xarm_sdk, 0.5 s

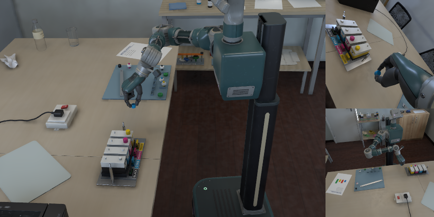R 458 -26 890, -1 0 -100, 93 37 0, 4, tips 15 35 124, 15 63 125, 6 45 62, -10 42 56, -22 41 51. Base. Camera 335 1285 1768, 0 -82 -57, -100 3 -5
arm.set_servo_cartesian([458.5, -26.1, 890.0, -179.7, -0.2, 111.8])
arm.set_gripper_position(37)
arm.move_thumb(15.0, 34.6, 123.8)
arm.move_index(15.3, 62.8, 125.0)
arm.move_middle(6.3, 45.0, 62.2)
arm.move_ring(-10.4, 42.2, 55.9)
arm.move_little(-21.9, 41.4, 51.3)
base.move(0.0, 0.0, 0.0)

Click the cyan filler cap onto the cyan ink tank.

arm.set_servo_cartesian([484.7, 123.2, 890.2, -180.0, -0.2, 111.9])
arm.set_gripper_position(0)
arm.move_thumb(16.3, 50.4, 117.9)
arm.move_index(17.6, 47.0, 119.7)
arm.move_middle(6.3, 45.0, 62.1)
arm.move_ring(-10.6, 42.4, 55.8)
arm.move_little(-21.3, 40.9, 51.6)
